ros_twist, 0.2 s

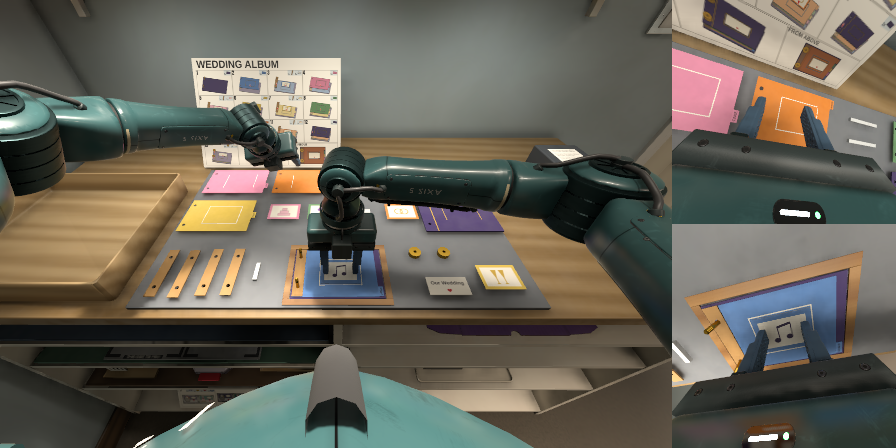R 420 -9 27, 0 0 -100, 1 -100 0, 46. L 716 132 78, 64 -14 -75, 1 -98 19, 50. Base. Head 0 44. Camera 111 0 439, 72 0 -69, 0 -100 0

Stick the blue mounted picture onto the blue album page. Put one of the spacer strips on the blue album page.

right_twist: {linear: {x: 0.017, y: -0.001, z: 0.096}, angular: {x: 0.01, y: -0.06, z: 0.00}}
right_gripper: {position: 0.046}
left_twist: {linear: {x: 0.000, y: 0.000, z: 0.000}, angular: {x: 0.00, y: 0.00, z: 0.00}}
left_gripper: {position: 0.050}
cmd_vel: {linear: {x: 0.000, y: 0.000}, angular: {z: 0.00}}
head: {pan: 0.00, tilt: 0.00}
